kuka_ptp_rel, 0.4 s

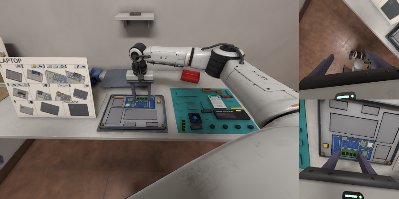R joints 87 28 -91 76 -92 87 -107, 549 -164 840, 0 0 -100, 42 91 0, 70. L joints 110 79 -84 126 -72 108 -106, 320 340 997, 0 0 -100, 42 -91 0, 128. Torso joints 305. Base. Head -24 47. Camera 143 -32 1274, 62 -28 -73, -41 -91 0

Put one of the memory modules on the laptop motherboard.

R: PTP_REL {A1 -0.09, A2 0.01, A3 -0.06, A4 0.01, A5 -0.05, A6 -0.08, A7 0.01}
R: GRIP(42.4)
